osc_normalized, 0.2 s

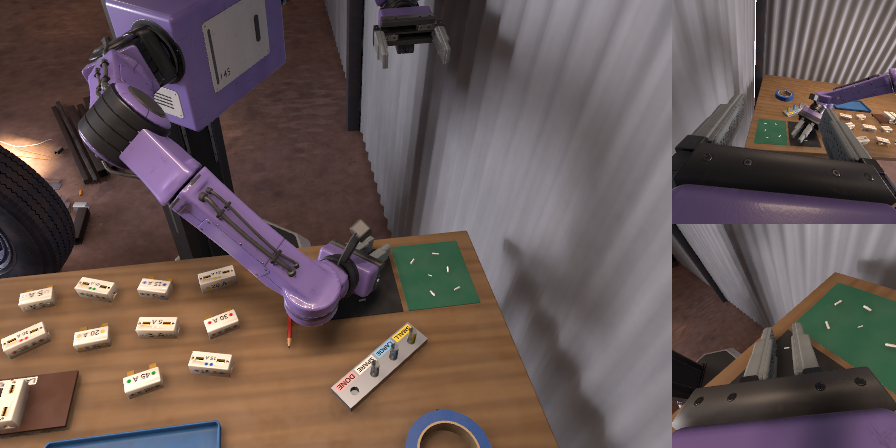R 571 -237 27, 6 91 -42, 100 -7 0, 22. L 519 -8 273, 56 -83 -7, -83 -55 -4, 94. Camera 806 -788 707, -34 60 -72, 87 49 -1

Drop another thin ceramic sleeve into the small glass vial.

[-0.001, 0.002, -0.007, 0.000, 0.000, 0.000, 0.52, 0.000, 0.000, 0.000, 0.000, 0.000, 0.000, -1.00]
